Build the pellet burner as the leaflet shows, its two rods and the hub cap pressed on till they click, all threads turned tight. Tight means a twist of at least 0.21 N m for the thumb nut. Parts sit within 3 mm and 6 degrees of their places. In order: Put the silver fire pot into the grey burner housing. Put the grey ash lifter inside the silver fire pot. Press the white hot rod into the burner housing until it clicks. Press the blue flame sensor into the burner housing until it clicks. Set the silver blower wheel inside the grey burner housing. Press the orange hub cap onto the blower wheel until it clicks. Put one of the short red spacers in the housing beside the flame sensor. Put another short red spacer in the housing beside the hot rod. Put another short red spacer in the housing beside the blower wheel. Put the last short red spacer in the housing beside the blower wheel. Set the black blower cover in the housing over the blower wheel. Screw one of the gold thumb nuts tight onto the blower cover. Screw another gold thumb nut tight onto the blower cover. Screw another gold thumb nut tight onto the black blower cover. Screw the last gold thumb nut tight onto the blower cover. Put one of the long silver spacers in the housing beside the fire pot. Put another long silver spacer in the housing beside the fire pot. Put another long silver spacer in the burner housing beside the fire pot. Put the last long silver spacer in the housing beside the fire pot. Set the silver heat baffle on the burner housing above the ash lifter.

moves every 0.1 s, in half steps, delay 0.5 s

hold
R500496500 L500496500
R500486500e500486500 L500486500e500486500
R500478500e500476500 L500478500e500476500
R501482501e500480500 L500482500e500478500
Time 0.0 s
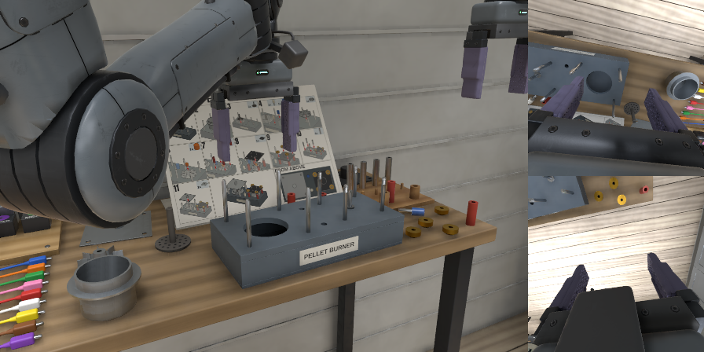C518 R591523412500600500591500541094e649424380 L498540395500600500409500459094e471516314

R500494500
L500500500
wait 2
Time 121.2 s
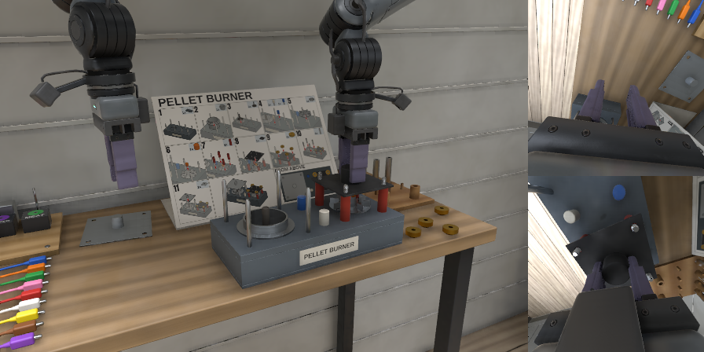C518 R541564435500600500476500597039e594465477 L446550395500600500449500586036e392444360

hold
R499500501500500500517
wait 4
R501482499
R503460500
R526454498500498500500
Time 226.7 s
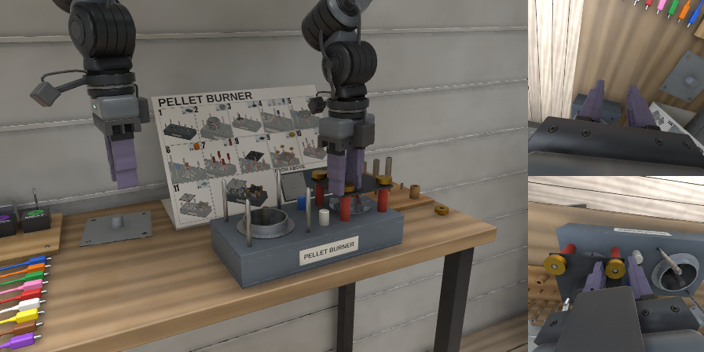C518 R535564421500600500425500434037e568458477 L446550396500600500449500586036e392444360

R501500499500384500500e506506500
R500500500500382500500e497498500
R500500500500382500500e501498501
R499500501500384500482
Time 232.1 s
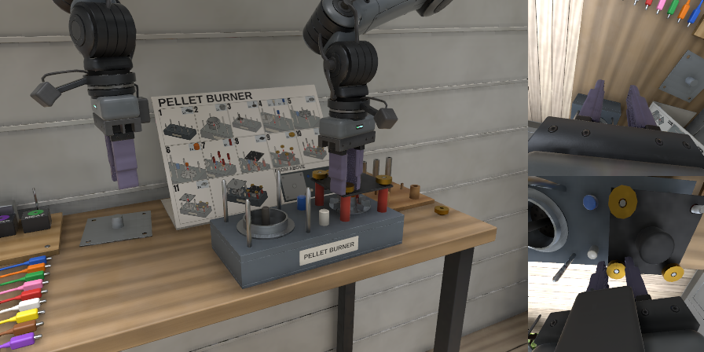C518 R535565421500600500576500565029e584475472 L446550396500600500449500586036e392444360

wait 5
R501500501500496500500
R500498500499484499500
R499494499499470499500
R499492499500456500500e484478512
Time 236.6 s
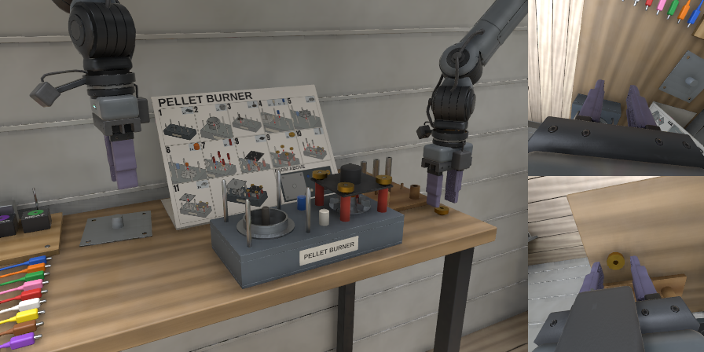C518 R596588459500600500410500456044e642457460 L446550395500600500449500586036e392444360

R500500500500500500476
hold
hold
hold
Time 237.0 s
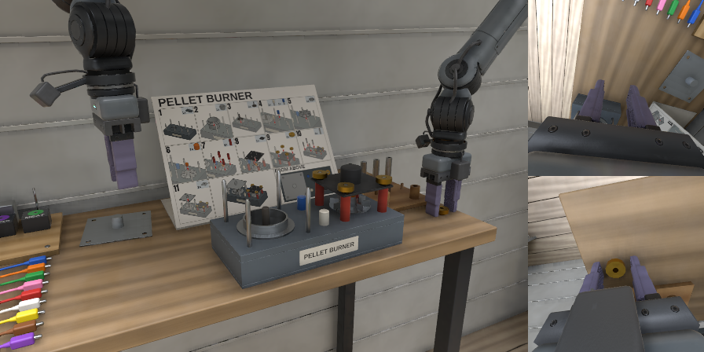C518 R596593459500600500410500456044e639461461 L446550395500600500449500586036e392444360

hold
hold
hold
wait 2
R501500501500500500490
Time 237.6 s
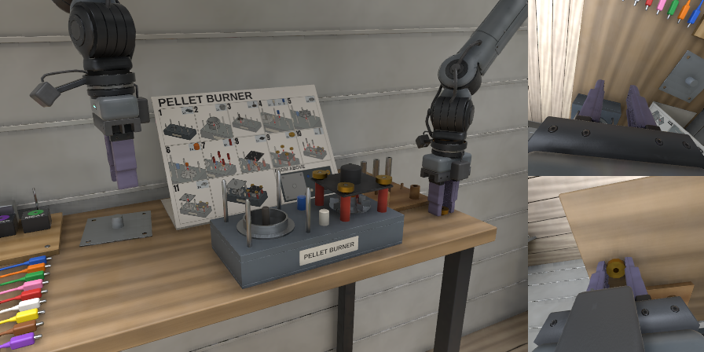C518 R596593459500600500410500456027e639461461 L446550395500600500449500586036e392444360

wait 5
R496480498500492500500
R486458497500480500500
R470452495500458500500e510484499
R454456492500434500500
R445458488500424500500
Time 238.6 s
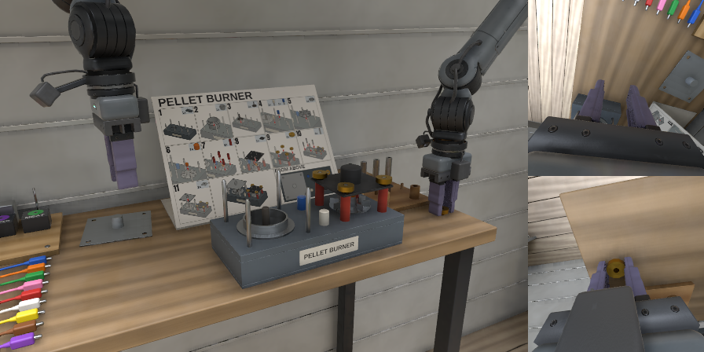C518 R596593459500600500410500456027e639461461 L446550395500600500449500586036e392444360

R442458491500422500500
R445458491499420499500
R447458490499420499500
R445458488500422500500
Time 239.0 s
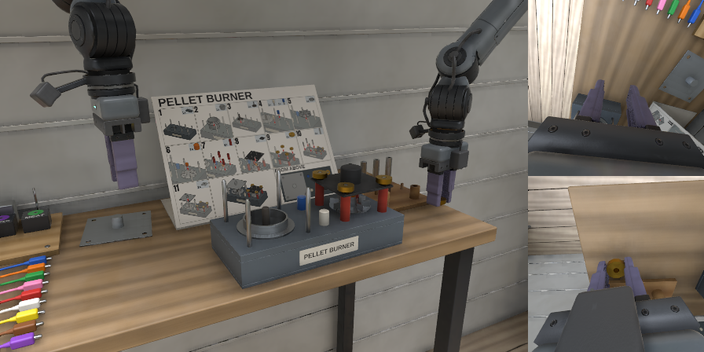C518 R594587458500600500416500446027e641458461 L446550396500600500449500586036e392444360

R445458488500422500500e452484534
R445458488500420500500e445480535
R445458491500422500500
R447460490499422499500
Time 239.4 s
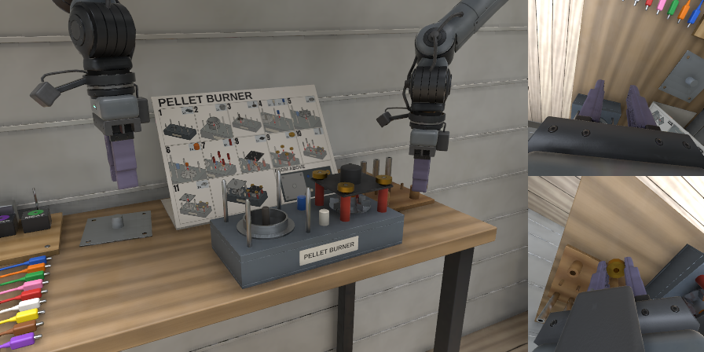C518 R580576456500600500466500406027e636456466 L446550395500600500449500586036e392444360

R445462488499422499500
R444466490500422500500
R444470490500422500500
R445476491500422500500e433480522
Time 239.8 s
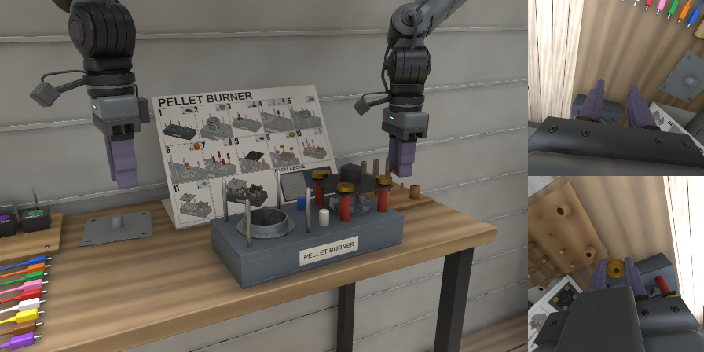C518 R568567454500600501527501404027e626452473 L446550395500600500449500586036e392444360

R451484491500428500500e433482516
R466506493500452500500
R483524497500476500500
R494520497
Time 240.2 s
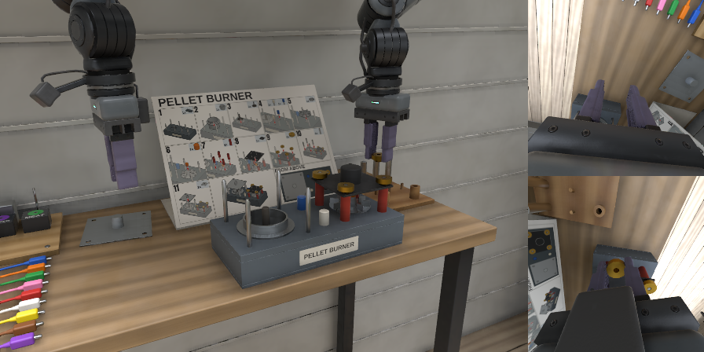C518 R556558451500600500577500436027e613449479 L446550395500600500449500586036e392444360

R499508501499498501500
R500500500
hold
R500500500
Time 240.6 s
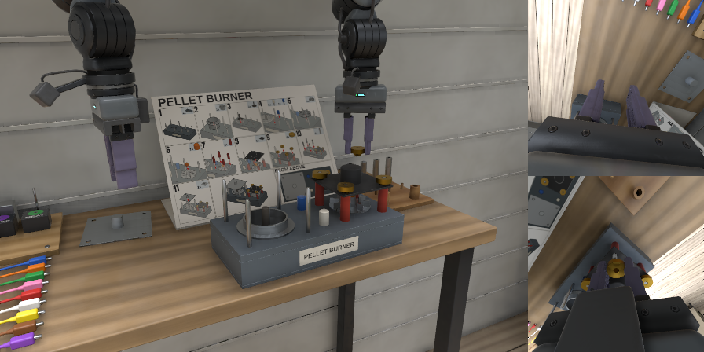C518 R546556450500600501598500481027e599446482 L446550396500600500449500586036e392444360

R500504500
R500510500
R500512500
R500510500
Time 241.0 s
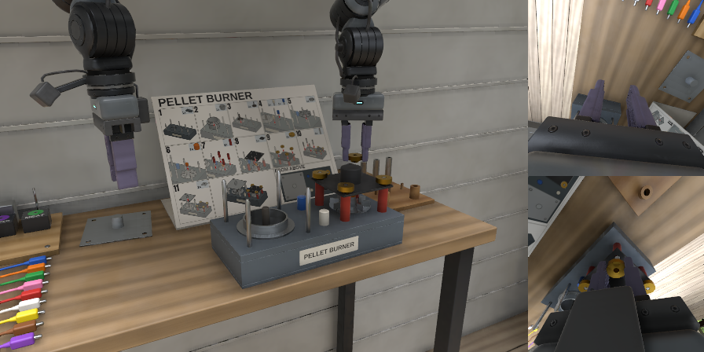C518 R545559450500600500599500485027e599448482 L446550396500600500449500586036e392444360

R501510501
R500510500
R500500500
hold
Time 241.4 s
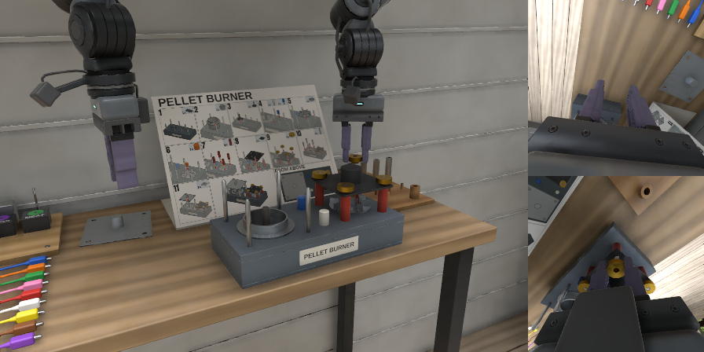C518 R545559449499600500599500485027e598449482 L446550396500600500449500586036e392444360

hold
hold
hold
hold
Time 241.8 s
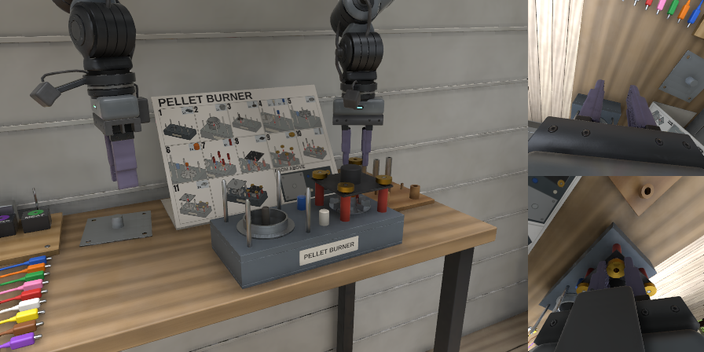C518 R545561449500600500599500485027e598450482 L446550396500600500449500586036e392444360

hold
R500498503
hold
R501502501
R500508500
R500512500
R500512500
R500510500
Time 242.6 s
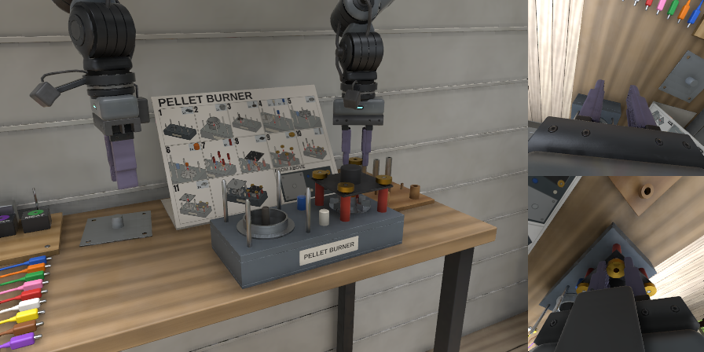C518 R545561450500600500599500485027e598450482 L446550395500600500449500586036e392444360

R499508501
R500500500
hold
hold
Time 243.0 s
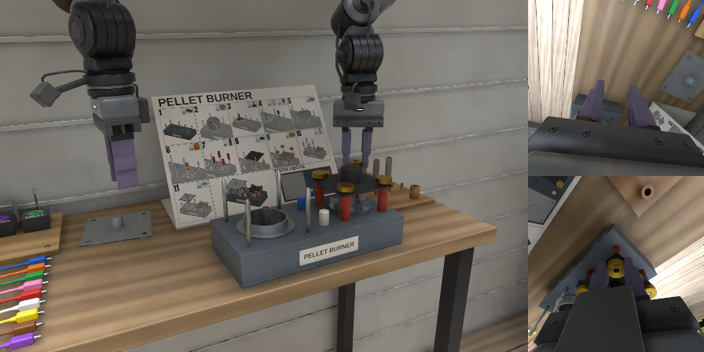C518 R545562450500600500599500485027e598450482 L446550395500600500449500586036e392444360

hold
hold
hold
R497500500501550499500
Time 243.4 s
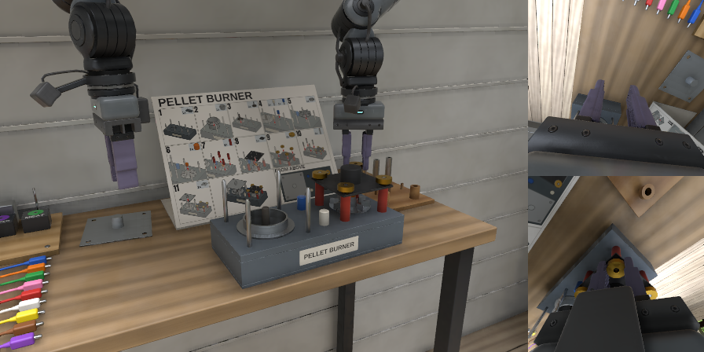C518 R546563450500600500599500485027e598451482 L446550395500600500449500586036e392444360

R497502500501600499500
R497502497500618500500
R497502497500618500500
R497502497500618500500
R497502497499620501500e516520491
R497502497500620503500
R497502497501618501500
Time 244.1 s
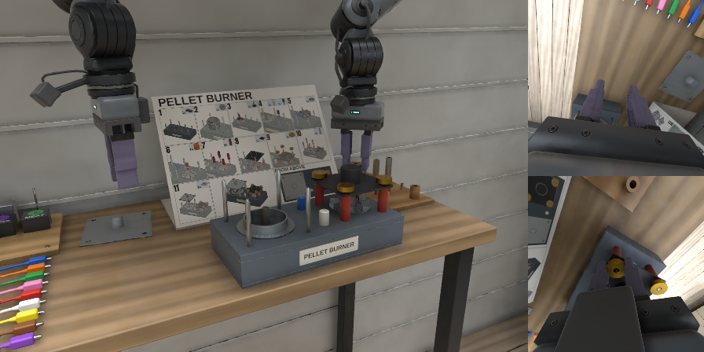C518 R546563450500600500592500461027e600453481 L446550396500600500449500586036e392444360

R497502497500620500500
R497502497500620500500
R497502497501618501500e509516492
R497502497501618501500
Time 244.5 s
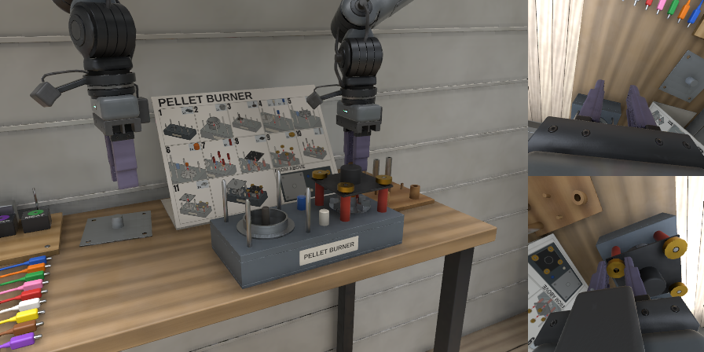C518 R545563450500600500516500401027e604458479 L446550396500600500449500586036e392444360

R497502497499618501500
R497502497499620501500
R496502498500620500500
R496502498499618501500e505514490
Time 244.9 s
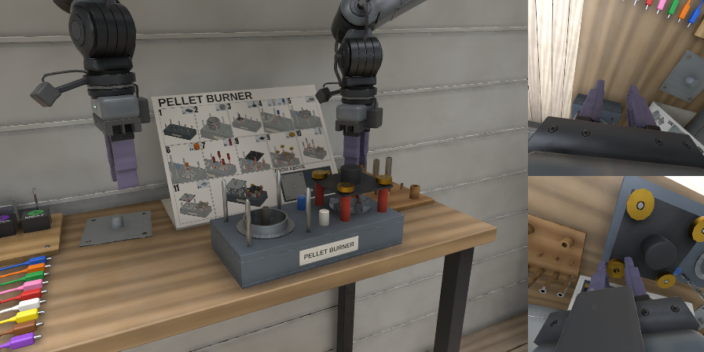C518 R545563450500600500441500419027e607463476 L446550396500600500449500586036e392444360

R496502498500618503500
R496502498501618501500
R496502498500620500500e503510494
R496502498500620503500e499498501
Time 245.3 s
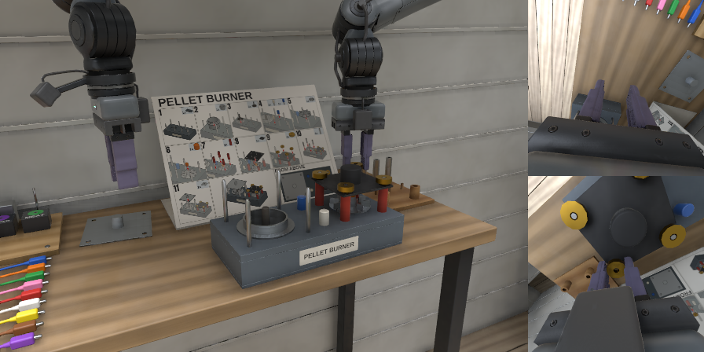C518 R546563450500600500400500507027e609467474 L446550396500600500449500586036e392444360

R496502498501620501500
R496502498500618500510e500506497
R496502498500618500500
R496502498501604501500e503504497
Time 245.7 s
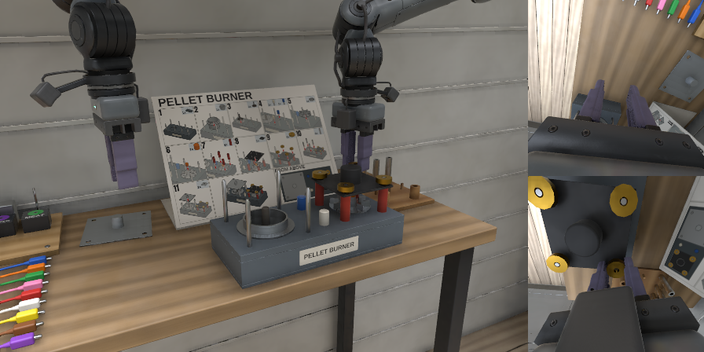C518 R546563450501600500443500582027e611471472 L446550396500600500449500586036e392444360

R496502498500520503500e493480513
R496502498499430501500
R500498500500390500500
R501498499500384500500e490480512
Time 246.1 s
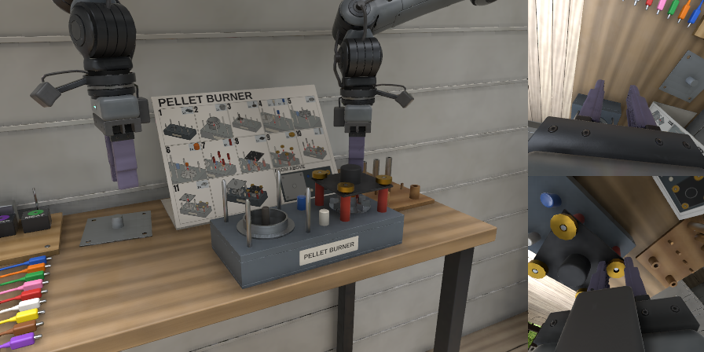C518 R546563450501600500529500596027e611471472 L446550395500600500449500586036e392444360

R500500500500382500500
R499500501500382500500
R500500500500382500500e488480511
R500500500500382500500
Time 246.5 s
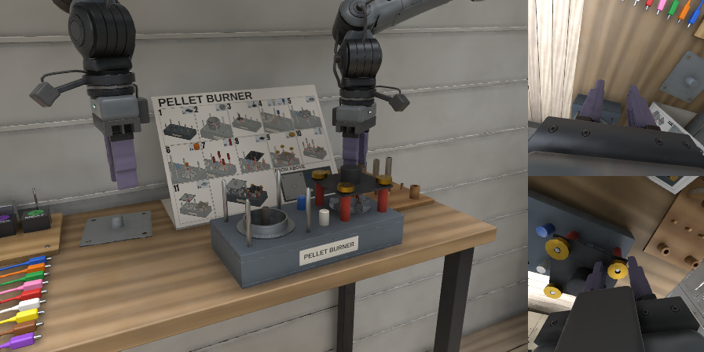C518 R545564450500600500544500590037e610469473 L446550395500600500449500586036e392444360

R500500500500384500500
R501500499500382500500
R500500500500382500500
R500500500500382500500
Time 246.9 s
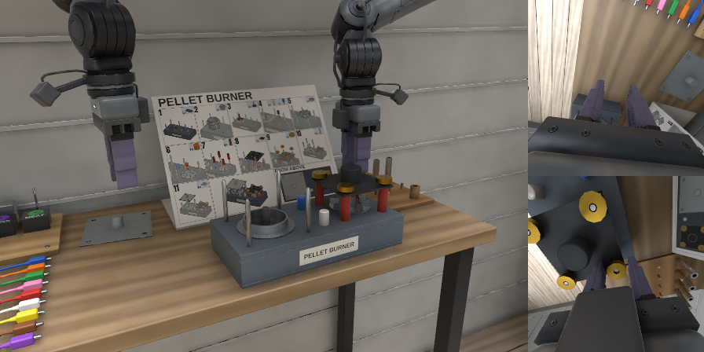C518 R545564449500600500457500591037e608465475 L446550396500600500449500586036e392444360

R500500500500382500500
R500500500500382500500
R500500500500382500500
R500500500499382501500e481474509
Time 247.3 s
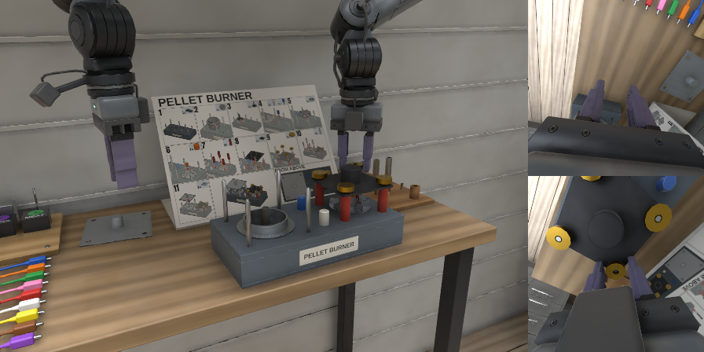C518 R545564449500600500403500523037e605461477 L446550395500600500449500586036e392444360

R500498500500384500500
R500498500500382500500
R500500500500382500500
R500500500500382500500e489490502
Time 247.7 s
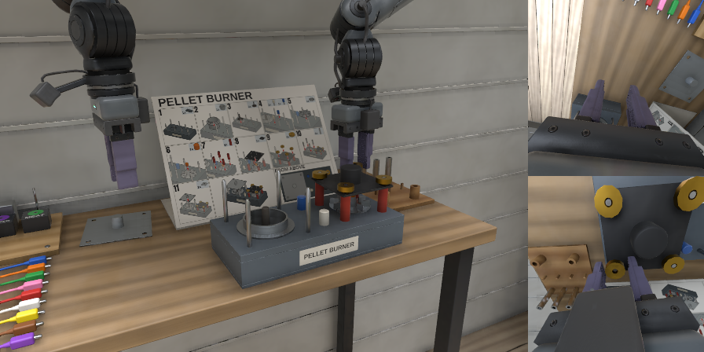C518 R545564449500600500415501447037e602458479 L446550395500600500449500586036e392444360

R500500500500382500500e503500500
R500500500499382499482
R501500501500382500500
R499500501500390500500
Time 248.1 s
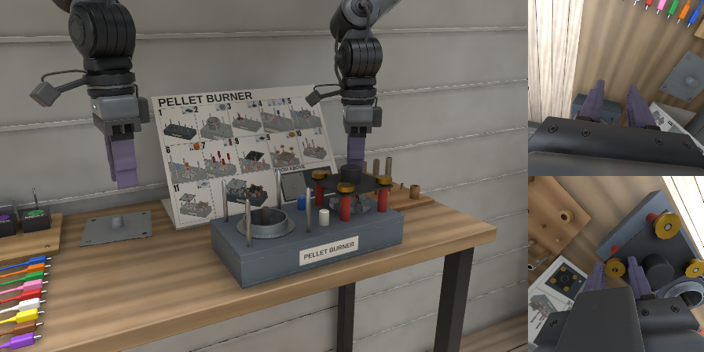C518 R545563449500600500499500400037e598452481 L446550395500600500449500586036e392444360

R500500500500432500500
hold
hold
hold
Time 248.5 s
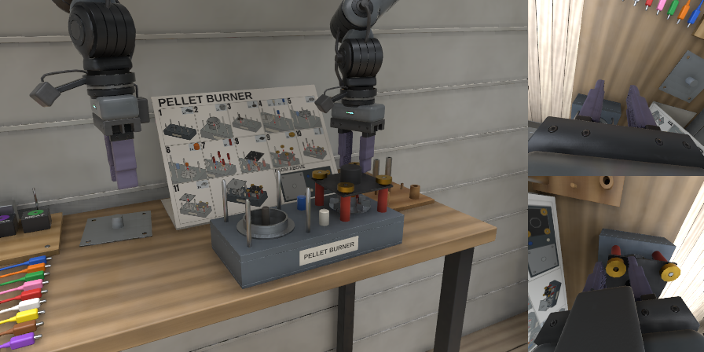C518 R545564449500600500578500437037e596450482 L446550395500600500449500586036e392444360

hold
hold
R496500501500550500500
R496500501500600500500
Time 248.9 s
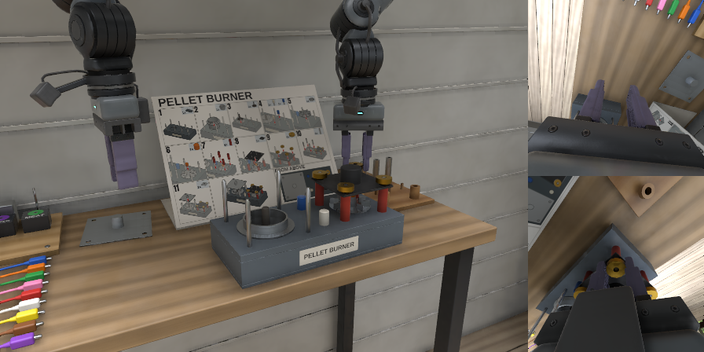C518 R545563449500600500599500485029e594447483 L446550395500600500449500586036e392444360

R497500503501618501500
R499500501501620501500
R499500501500620500500
R499500501500618500500e517522492
R500500500501618501500
R499500499501618501500
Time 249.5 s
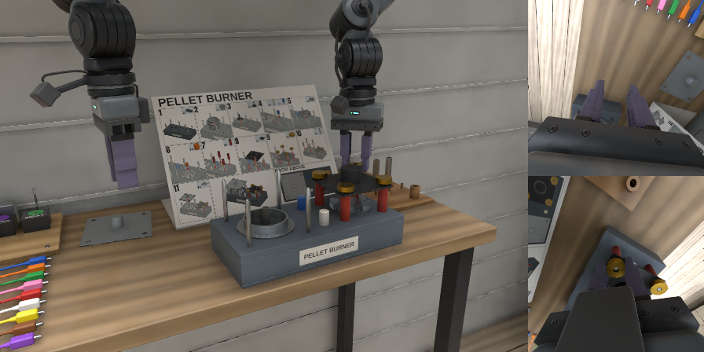C518 R545564449500600500587500451029e596450482 L446550395500600500449500586036e392444360

R499500499500618500500
R499500499500618500500e512518492
R500500497500618500500
R499500496500618500500
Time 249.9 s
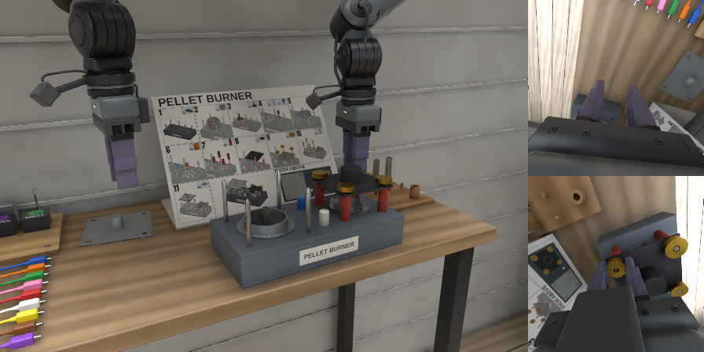C518 R545564450500600500515500401029e601455480 L446550395500600500449500586036e392444360

R499500496500618500500
R497500497499618501500e510516490
R496500496499618501500
R496500496499616501500
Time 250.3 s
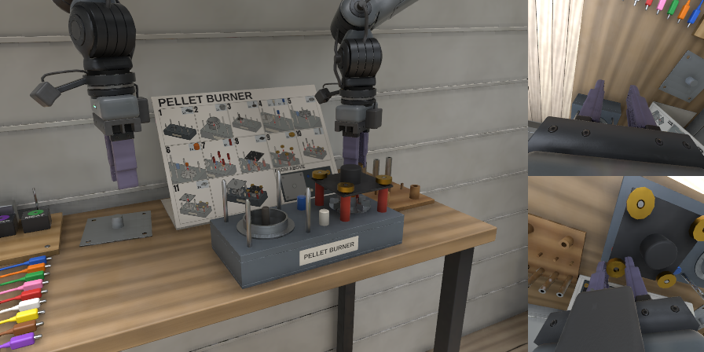C518 R545564450500600500432500426029e605460478 L446550396500600500449500586036e392444360

R496502496500618503500
R496502496500618500500e509516492
R496500498500618500500
R497500500500618500500
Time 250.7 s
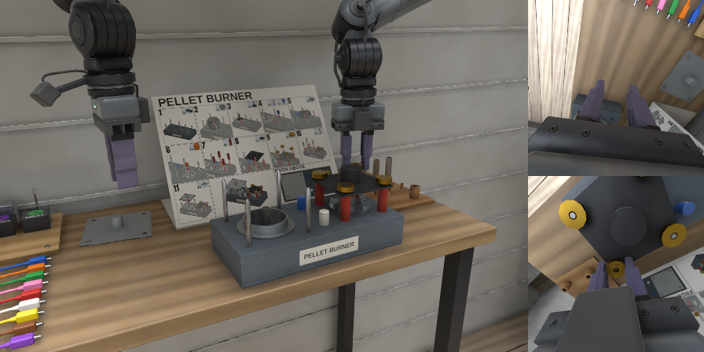C518 R546564450501600500400500508029e608464476 L446550396500600500449500586036e392444360

R496500498499618501500
R496500498501616501510e504506496
R496500498501616501500
R496500498499602501500e501500499
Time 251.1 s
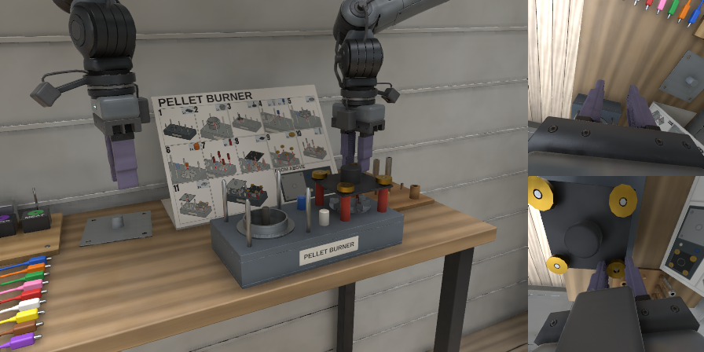C518 R545564450500600500444500583027e610468473 L446550395500600500449500586036e392444360

R497500497499520501500e491480514
R497500497500430500500
R497500497500388500500e487478515
R497500497499380501500
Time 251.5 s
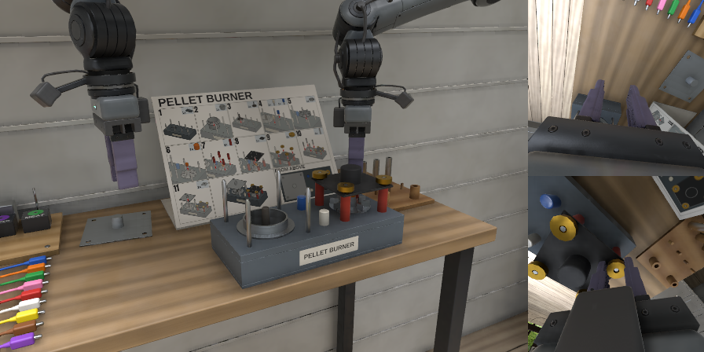C518 R545564450500600500529500596027e611471471 L446550395500600500449500586036e392444360

R497500497499380501500
R500500500500382500500e490480512
R501500501500382500500
R501500501500382500500
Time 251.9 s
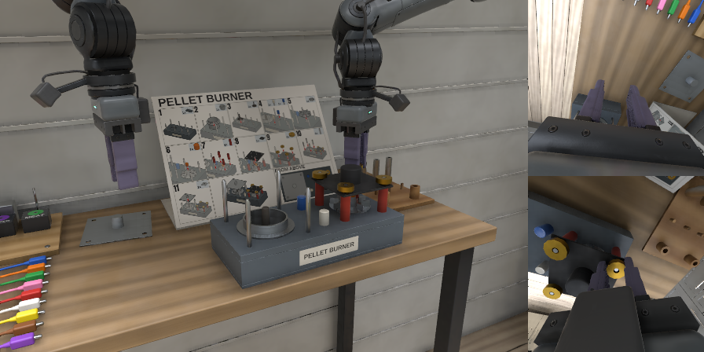C518 R545564450501600500545500589027e610469473 L446550396500600500449500586036e392444360

R500500500500382500500
R500500500500382500500
R500500500500382500500
R500500500500382500500
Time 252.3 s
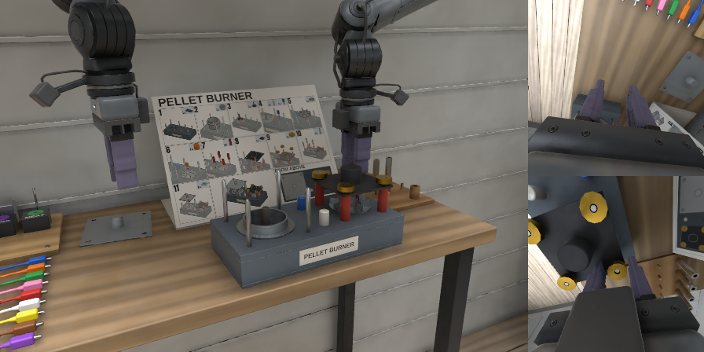C518 R545564449500600500458500591037e608465475 L446550395500600500449500586036e392444360

R500500500500384500500
R500500500500384500500
R500500500500382500500e483476511
R500500500500382500500
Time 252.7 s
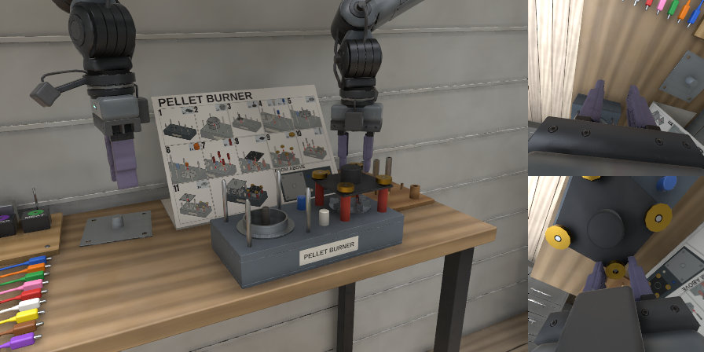C518 R545564450500600500406500533037e605461477 L446550395500600500449500586036e392444360

R500500500500382500500
R500500500500382500500e479474509
R500498500500384500500
R500498500500384500500e494490503
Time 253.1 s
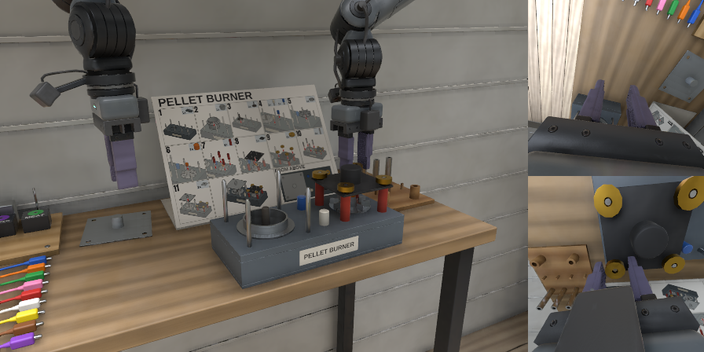C518 R545564450500600500421500438037e603458479 L446550395500600500449500586036e392444360

R500500500499382499500e507506499
R500502500499382499482
R500500500500382500500
R500498500500390500500
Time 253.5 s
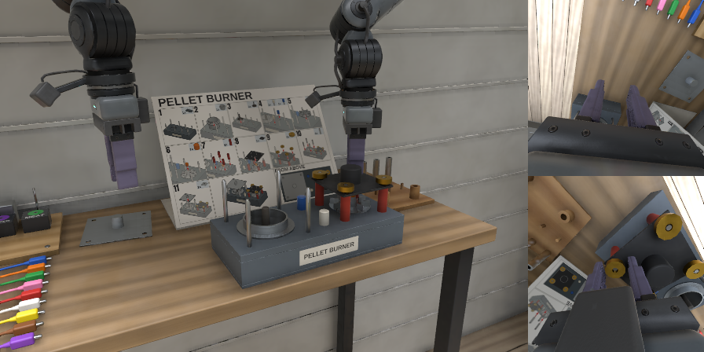C518 R545564450500600500500500400037e598452481 L446550395500600500449500586036e392444360

R500500500500432500500
hold
hold
hold
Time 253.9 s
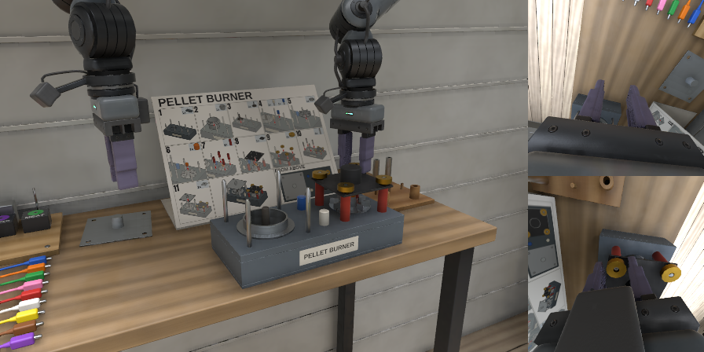C518 R545564449500600500578500437037e597451482 L446550395500600500449500586036e392444360

hold
R497500503500500500490
hold
hold
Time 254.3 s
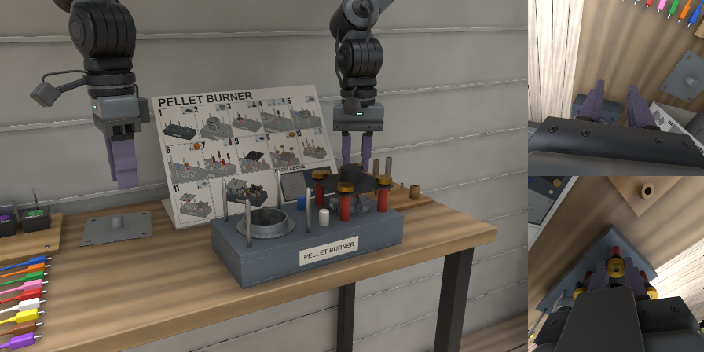C518 R545564449500600500599500485027e594448483 L446550395500600500449500586036e392444360

R497500503499552501500
R497500503500602503500
R497500503501618501500e521522494
R497500503500618500500
R499500501501618501500
R499500501501618501500
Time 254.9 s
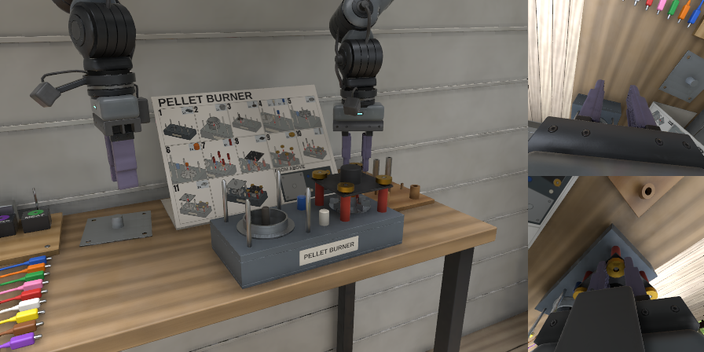C518 R545564449500600500599500486027e594448483 L446550395500600500449500586036e392444360

R500500500500618500500
R500500500500618500500e514518492
R500500500500618500500
R499500499500618500500
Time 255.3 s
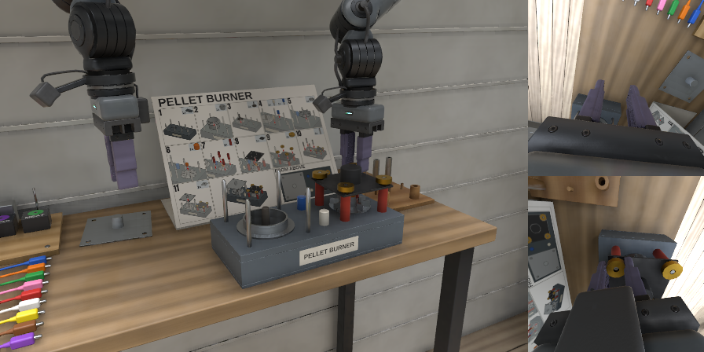C518 R545564449500600500566500424027e599453481 L446550395500600500449500586036e392444360

R500500497500618500500
R500500497500618500500
R499500496500618500500e506516492
R497500497500618500500
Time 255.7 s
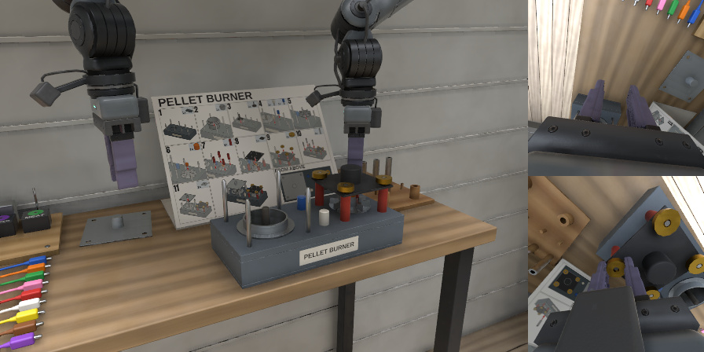C518 R545564450500600500471500404027e603458479 L446550396500600500449500586036e392444360

R496500496500616500500
R496500496500618500500
R496500496500618500500
R494500497499618501500e507516490
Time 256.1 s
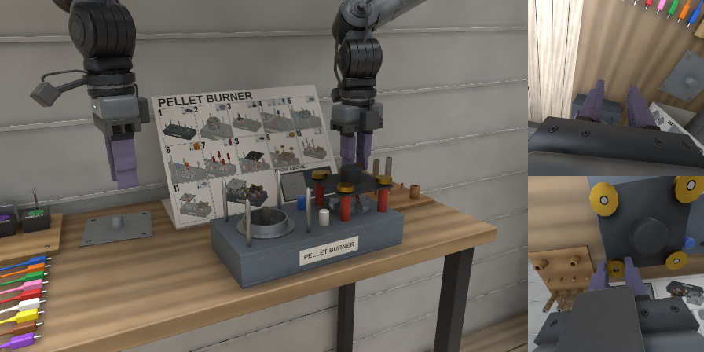C518 R545564450500600500412500453027e607463476 L446550396500600500449500586036e392444360

R494500497499618501500
R494500497499618501500
R493500498500618503500e506514489
R493500498501618501510e502506496
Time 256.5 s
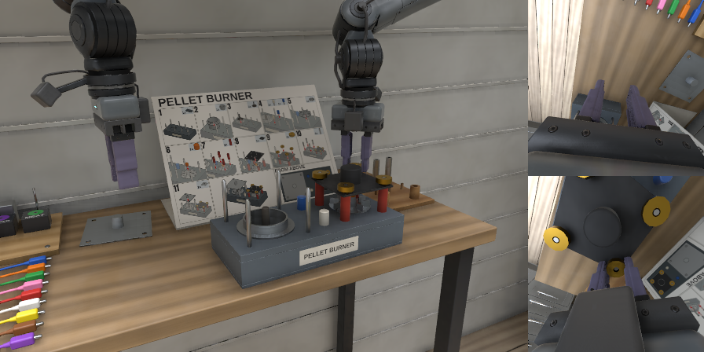C518 R546564450500600500413500550027e609467474 L447550396500600500449500586036e392444360

R492500500501618501500
R493500501500602503500e503508494
R493500501500518503500
R493500501501428501500
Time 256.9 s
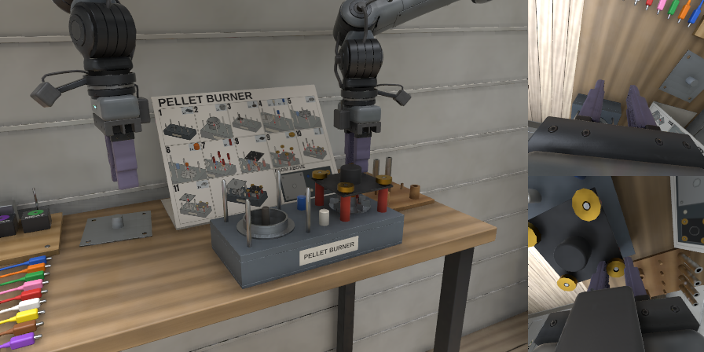C518 R546564450501600500485500599027e611471472 L447550395500600500449500586036e392444360

R497500500500388500500
R501500499500382500500
R500500500500384500500e493480513
R500500500500382500500
